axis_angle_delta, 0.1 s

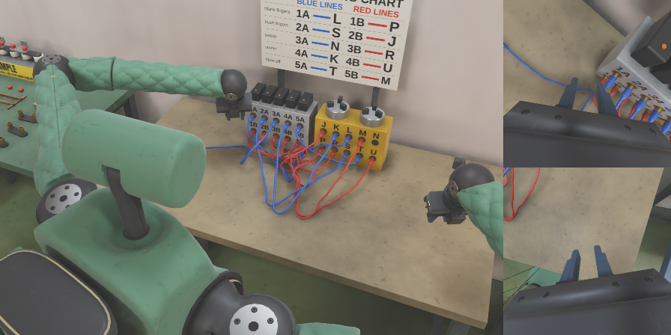R 679 -330 179, 32 28 -91, 65 -76 0, 27. L 764 391 140, 38 32 -87, 65 -76 0, 34. Base. Camera -256 -527 1076, 58 49 -65, 62 -78 -3

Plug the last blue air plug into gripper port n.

right position: 0.0 0.0 0.0; rotation: -0.99 0.00 -0.10 0.1
left position: -2.8 6.4 -1.3; rotation: 0.00 0.00 1.00 15.0
base: 0.0 0.0 0.0
